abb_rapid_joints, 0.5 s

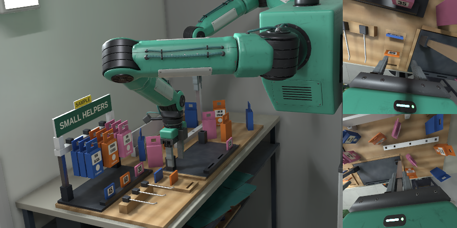R joints 114 45 -124 112 99 -69 60, 540 -228 259, 0 -1 -100, 0 -100 1, 16. L joints 95 33 -126 117 77 -58 -93, 459 143 103, 0 0 -100, 2 -100 0, 66. Torso joints 790. Base. Camera -272 1444 724, 47 -83 -29, -88 -47 -8
T_ROB_R: MoveAbsJ [113.6,44.6,-123.5,111.9,99.5,-69.1,60.5], vmax, fine, tool0;
T_ROB_R: g_MoveTo 15.5;
T_ROB_L: MoveAbsJ [95.2,33.0,-126.2,117.1,77.5,-58.4,-92.5], vmax, fine, tool0;
T_ROB_L: g_MoveTo 66.4;
Set_torso [790.5];
Set_base [0.0,0.0,0.0];

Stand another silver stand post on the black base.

T_ROB_R: MoveAbsJ [111.0,42.6,-124.2,114.1,96.4,-66.2,65.4], vmax, fine, tool0;
T_ROB_R: g_MoveTo 9.7;
T_ROB_L: MoveAbsJ [93.2,37.1,-126.2,117.3,74.8,-58.7,-95.0], vmax, fine, tool0;
